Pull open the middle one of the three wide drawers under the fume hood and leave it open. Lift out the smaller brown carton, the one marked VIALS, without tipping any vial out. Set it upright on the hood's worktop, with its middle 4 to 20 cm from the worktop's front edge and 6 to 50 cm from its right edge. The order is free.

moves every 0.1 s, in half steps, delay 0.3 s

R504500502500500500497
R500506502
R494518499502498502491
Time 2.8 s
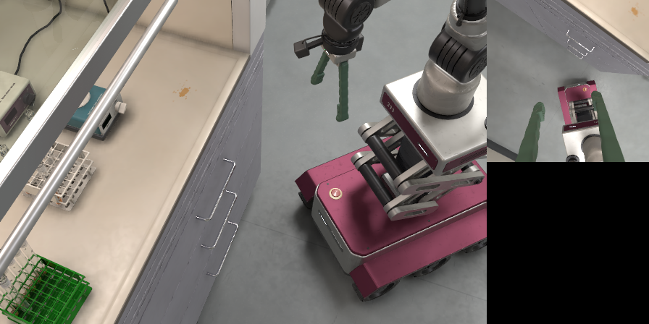C557 R546738442499600500459499591096e622669491

R484542498505494507500
R474568497511488509490
R464588498513486512500
R458598495512486514491
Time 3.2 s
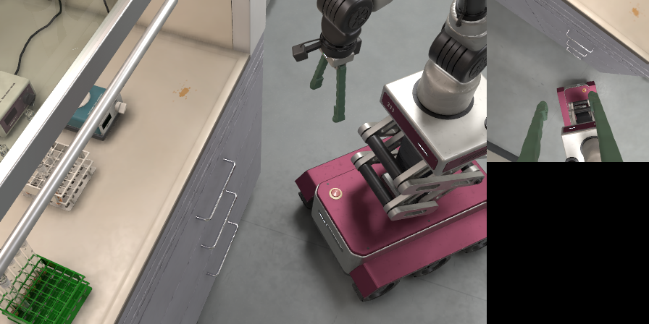C557 R544742441497600502457497590084e621670490

R460600497512486514500
R460602497514484514492
R458602499514484516500
R460602499512484516493
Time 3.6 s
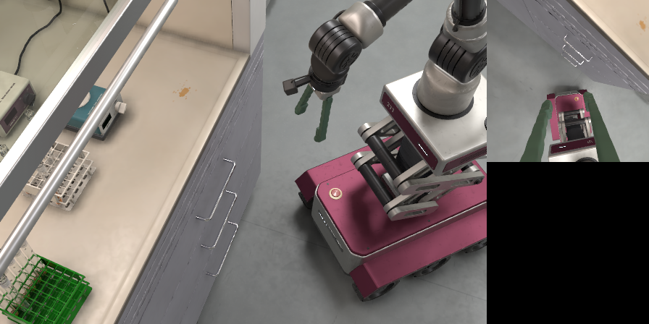C557 R535763440488599511448484584065e614673483

R462602499512484514500
R462602499514484514494
R462604501514486516500
R464602502512484516495
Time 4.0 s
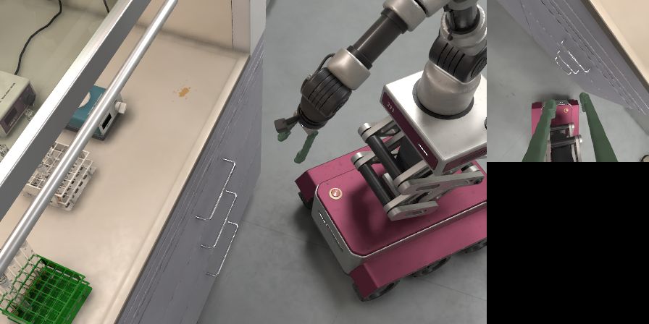C557 R526786440477595519441471575050e606679473

R463602504512484516500
R463604504514484516496
R464602502514484514500
R463602504512484514497
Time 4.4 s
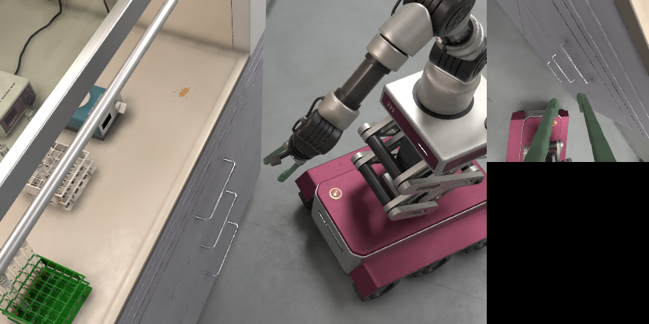C557 R517809440466590526436457564039e598690459

R463604506512484516500
R465602506512484516500
R467604506514484516500
R467604506514484516496
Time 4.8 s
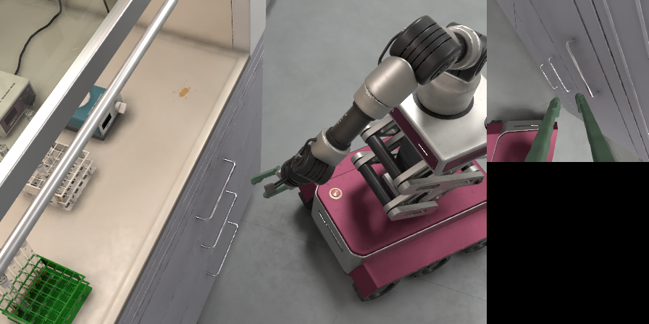C557 R509831440454584530434446552032e593707441

R467604506512484516500
R467602506512484516500
R469600508512486514500
R473594507510486513500
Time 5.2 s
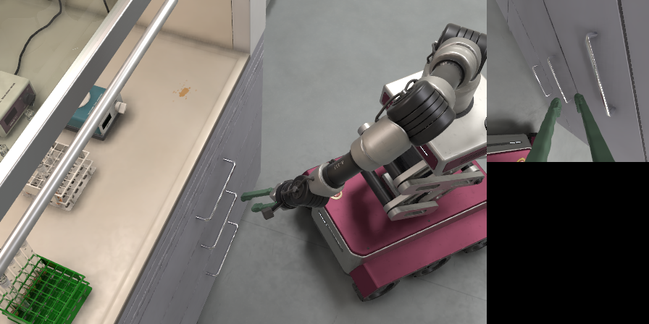C557 R501855441443576532435435538028e595735423

R479572506509488511500
R488546503505492509500
R494524503501496506500
hold
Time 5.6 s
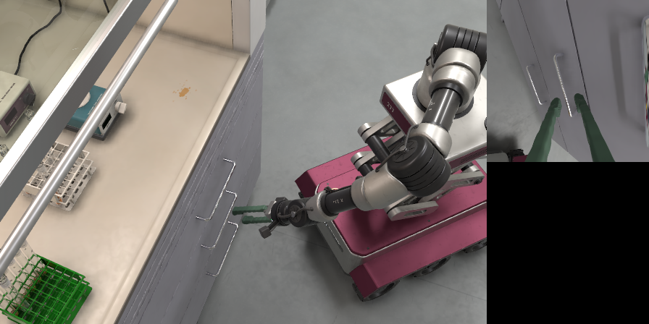C557 R495875442434568533437427526028e600765414

hold
hold
hold
hold
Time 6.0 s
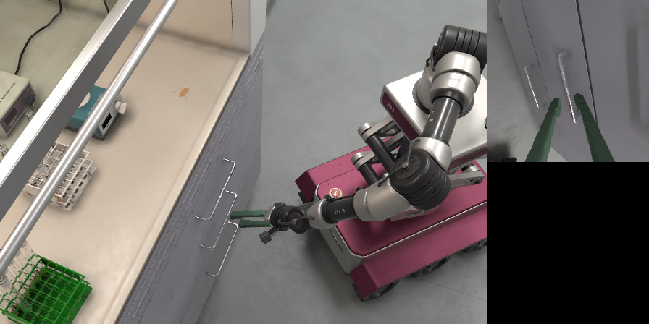C557 R494878443432566532439425524028e602771413

hold
R503498504
hold
R504498502
R504498502
hold
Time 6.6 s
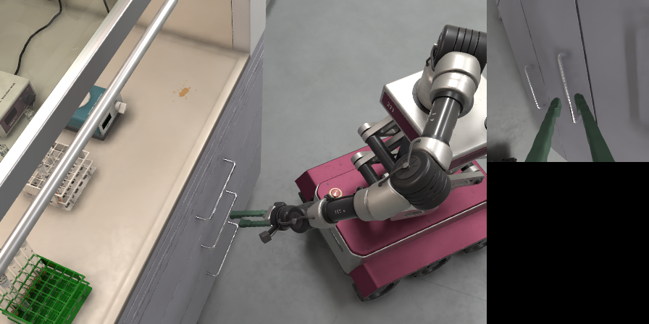C557 R494878443432566532439425524028e602771413

R502500504
R497506506
R489514509
R476526515
R467534522
R465536522
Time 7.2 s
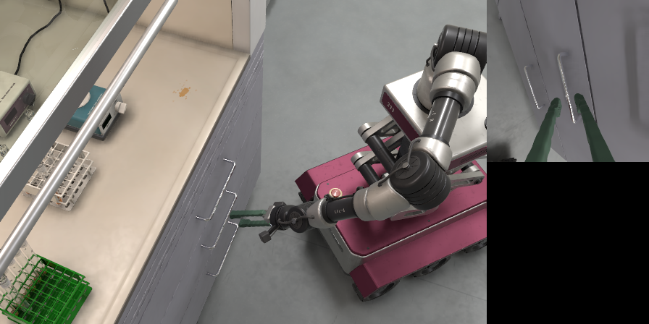C557 R493878443432566532439425524028e601772414

R470532518500498500500
R478524513
R489514511
R495506505
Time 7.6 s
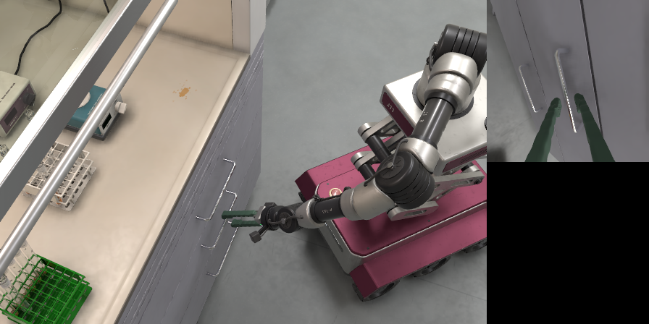C557 R486886447432566533439425524028e592779419

hold
hold
R506498503500500500472
hold
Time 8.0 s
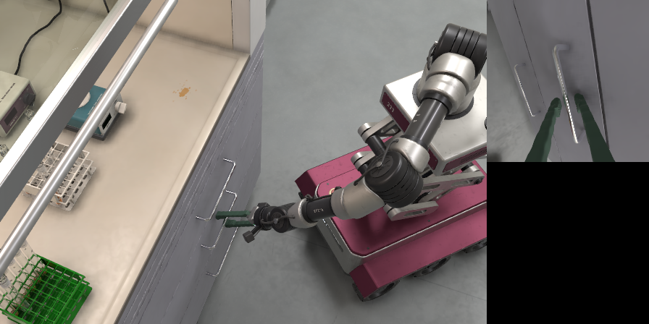C557 R483889448432566532438425524028e590782421

hold
hold
R506498501
R514498498
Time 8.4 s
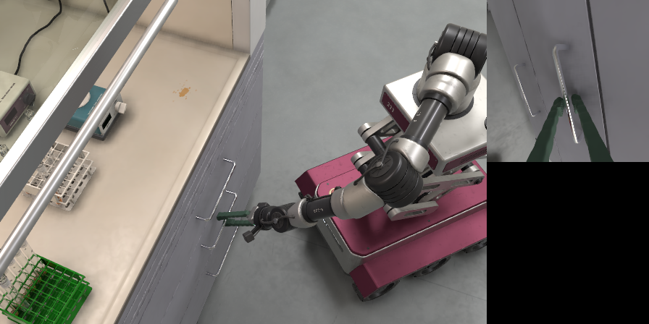C557 R483889448432566532438425524005e590782421

R531498492
R559498481
R588498468
R610496459
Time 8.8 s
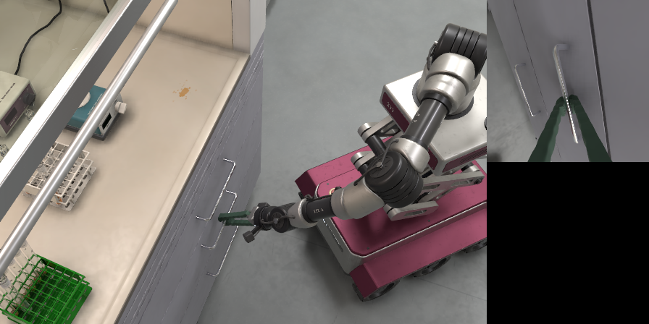C557 R484889448432566532439425524005e592782420

R606496460
R601496462
R603496462
R603496462
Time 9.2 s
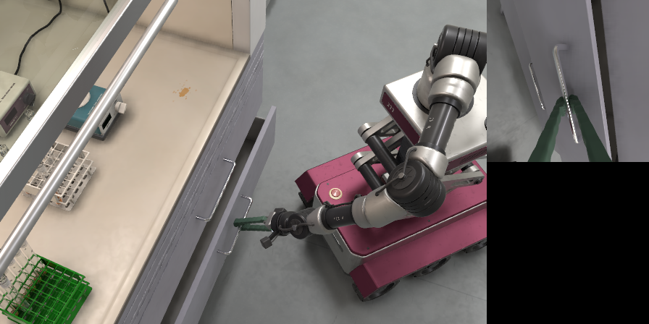C557 R500889442432566532438425524005e610781411

R603496462e546478487
R604496460e539476491
R601496462
R602496460
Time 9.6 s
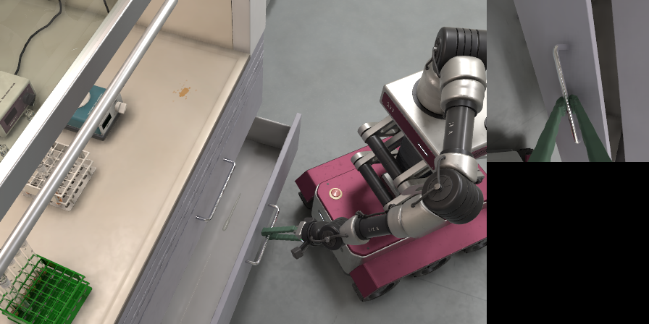C557 R521889434432566532438425524005e628778406

R599496462
R589496464500500500500
R574496471
R553496478
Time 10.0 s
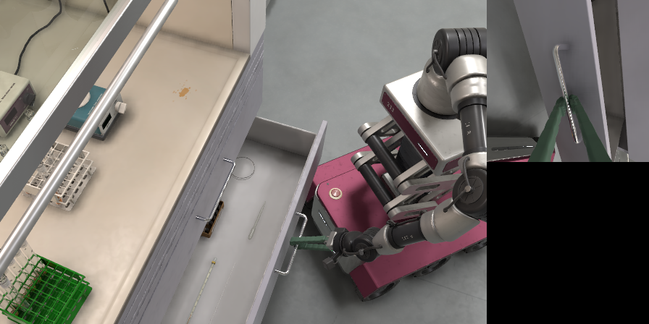C557 R545889425432566532438425523005e642774405

R536496484
R519496492
hold
hold
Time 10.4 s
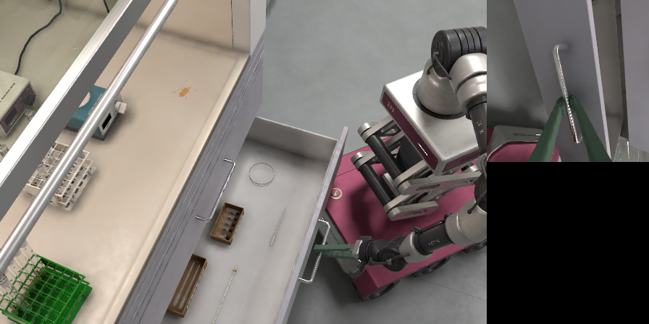C557 R556889421432566533439425523005e649772405

hold
hold
hold
hold
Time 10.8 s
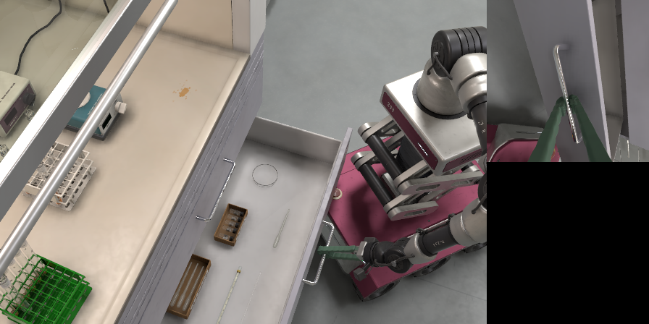C557 R557889420432566533438425523005e650771405

hold
hold
hold
hold
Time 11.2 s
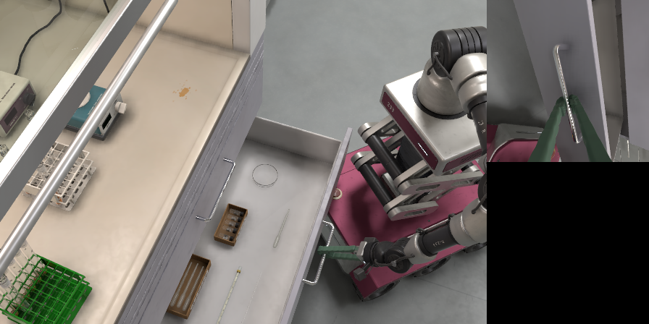C557 R557889420432566533438425523005e650771405

hold
hold
R504496498500500500520
hold
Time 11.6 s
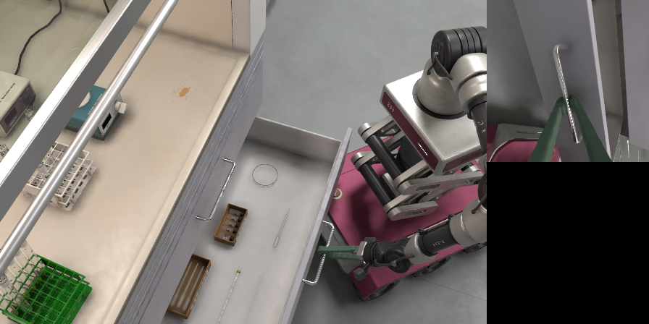C557 R557889420432566533438425523005e650771405

hold
hold
R502498500
R508490497
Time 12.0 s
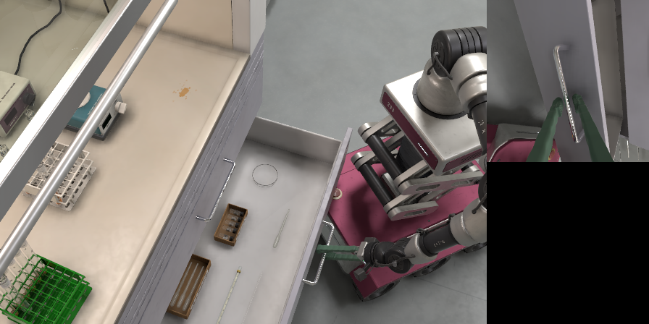C557 R557888420432566532438425523026e650771405

R519478494498500500503
R527454493494498497500
R527432497491498493514
R509416511483496488500
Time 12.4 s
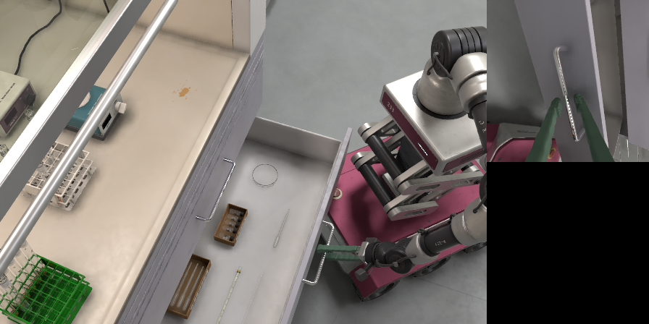C557 R559887419432566532438425523026e651768405

R482410528476492483517
R458420545472490481500
R441438553472492479521
R429462556474492481500
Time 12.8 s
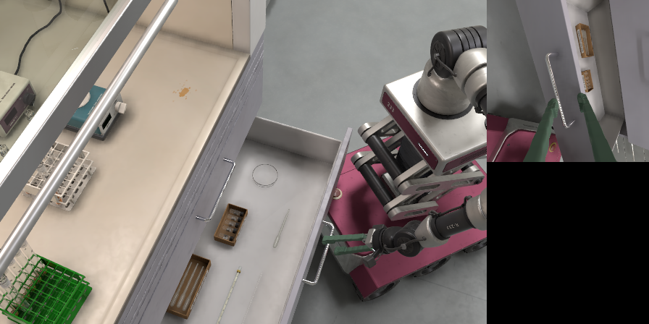C557 R559868423439577518429436531057e657751407

R420480561474492483517e368514494
R416498560476492483500e343524501
R414514560478492483507e323528515
R419530557480492485500e327540527
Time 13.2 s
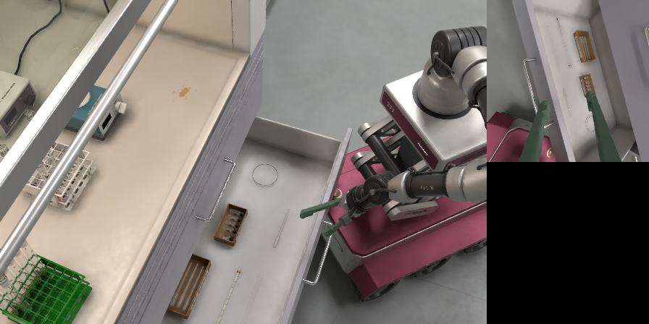C557 R545861433448586501421452537088e642747407

R423544553481494488500e334548540
R426556549485496490500e351562548
R430564546487496492500e368570555
R434570542489496493500e382574560
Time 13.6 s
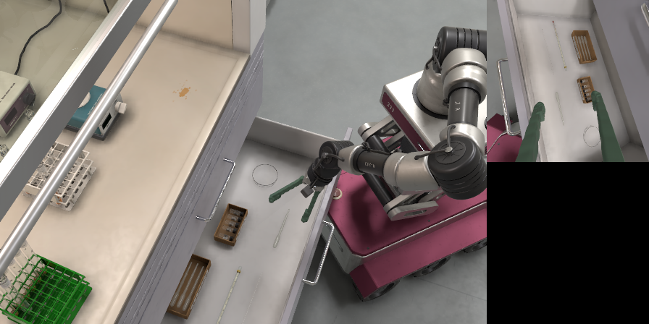C557 R527867446459590486414467539095e609754411

R434570542489496493500
R436574543489496493500e398578576
R436572543489498493500e408578581
R441566539491498495500e422572581
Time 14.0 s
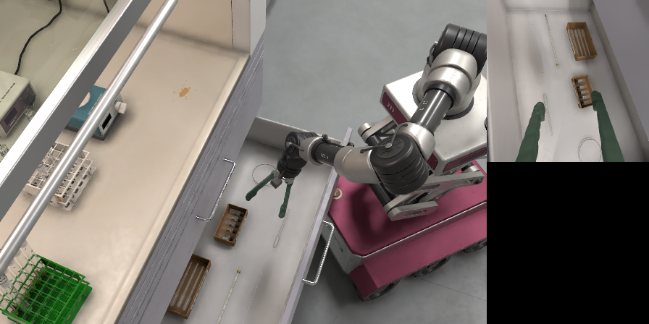C557 R511882455465591477411476539095e584767423

R450558534491498495500e436566577
R463540524
R478524515496500500500
R491508507
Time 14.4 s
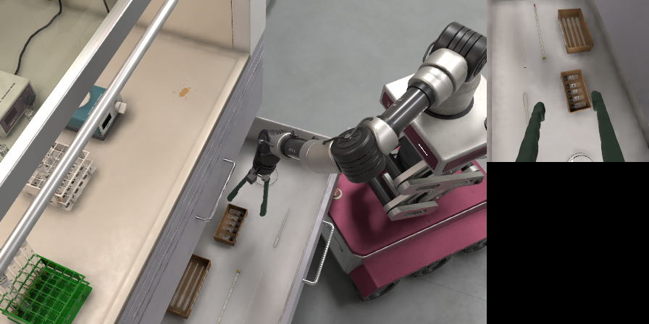C557 R498897463471591469409484538095e568780439

R498502504500500500500
R502498500
hold
hold
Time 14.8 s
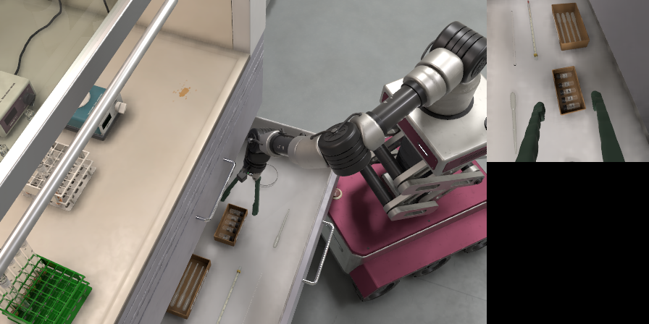C557 R494900465472590468409485538095e565784444

hold
R497506494498500502500
R490518487498500504500
R481534477498500504500
R475546471498502504500
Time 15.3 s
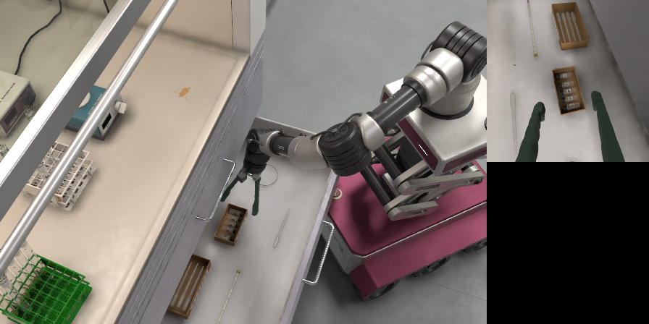C557 R494900465471590468409485538095e565784444

R479548473498502504500
R484544480e499558528
R490534487
R495526489
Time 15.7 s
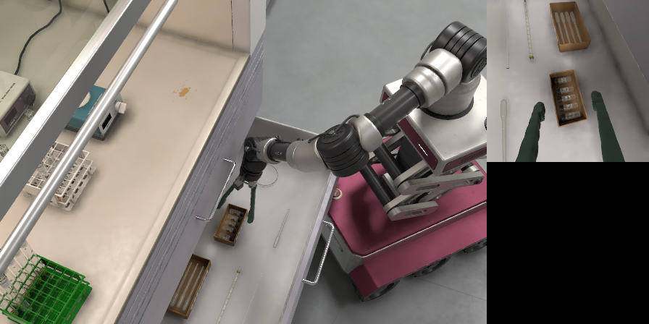C557 R489910459469589466409483539095e564791447

R499512494
hold
hold
R504498502500500500474
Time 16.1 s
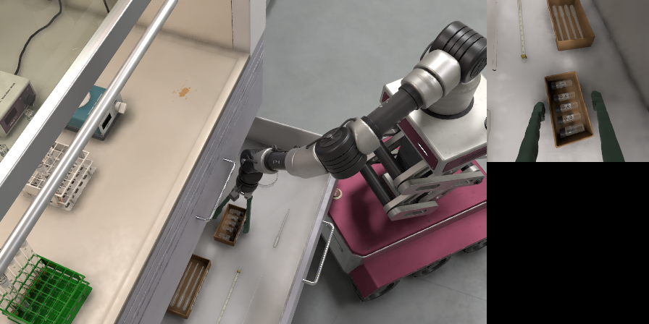C557 R487916457469589466410483539095e564797449

hold
hold
hold
hold
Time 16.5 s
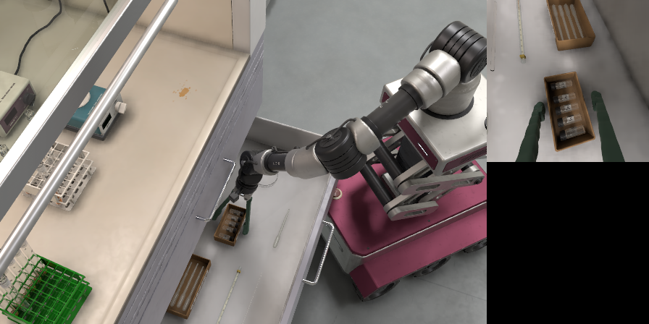C557 R487916457468589466410483539078e564797450

R504498500500500500496
hold
hold
R505490505
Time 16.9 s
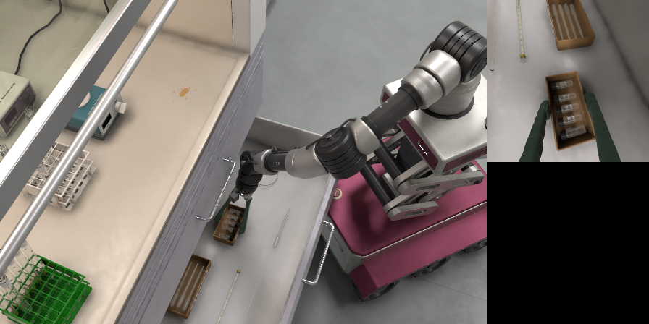C557 R487916457468589466410483539071e564797449

R507480507
R512464514
R518450518
R521444523e499478492
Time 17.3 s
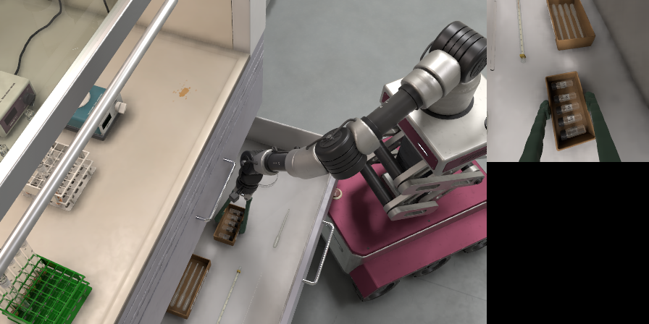C557 R487914457468589466410483539071e564795449

R520446521
R516458514
R511472509
R505488507
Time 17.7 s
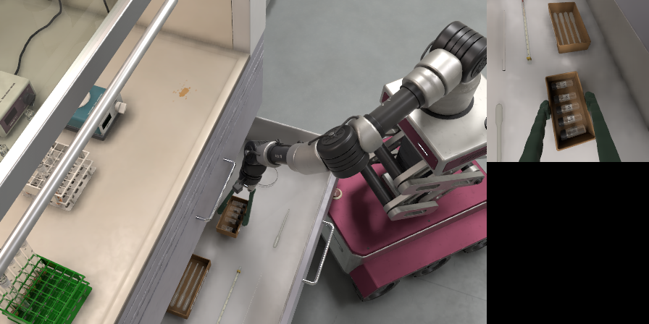C557 R490905461468589466410483539071e565787445

hold
hold
hold
R508484499
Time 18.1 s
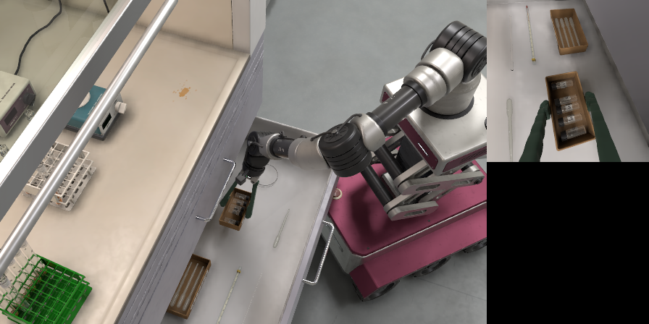C557 R492901463468589466410483539071e565784444

R514468498
R523442493
R529420489e513452475
R536402488e520440470
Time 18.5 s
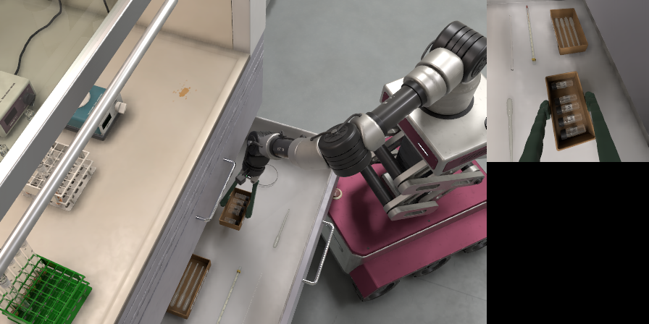C557 R493898462468589466410483539071e566782442

R538394486e526432467
R540390485e530426471
R538392484e529420479
R536392486e530424484
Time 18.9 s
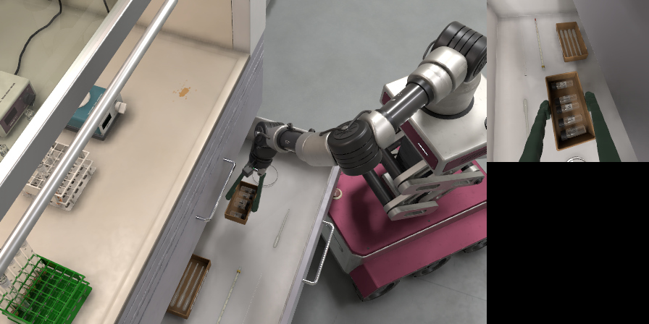C557 R500878460468589466410483540071e571766434

R529388489e532424488
R523384491500500500500e531422496
R517388494e530426502
R511384495e527428507
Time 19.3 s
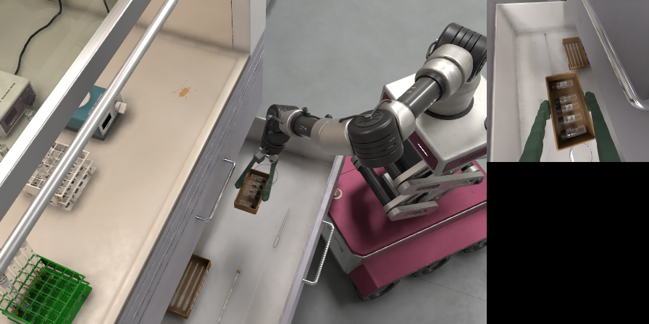C557 R507858457468589466410483540071e580746429

R504382498e525434511
R496382502e520438517
R490386503500502500500e518446520
R488384503e516452520
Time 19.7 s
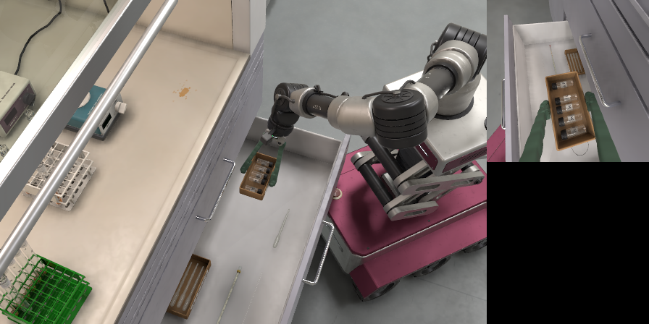C557 R510834456468589466410483540071e589727430

R488384503e512460520
R488386503500502500500e508466519
R485388504e504474521
R479388508e493480523
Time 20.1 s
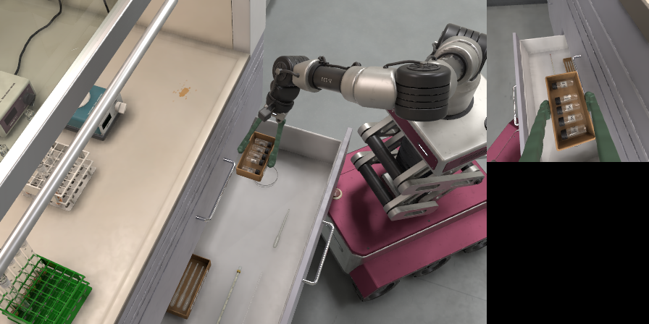C557 R507809456468589467410483541071e597712434

R470392513498502500500e479488526
R453404519498504500500e454500529
R434416526e433514536
R417444534500504502500
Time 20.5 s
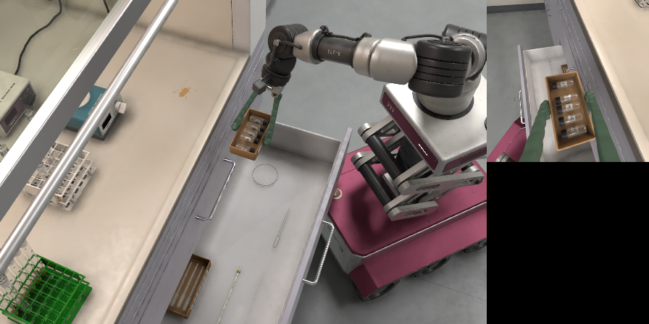C557 R503785458468589467411483542071e600703440

R407470539498506502500
R402494541
R400510544498504502500
R404524543500504504500
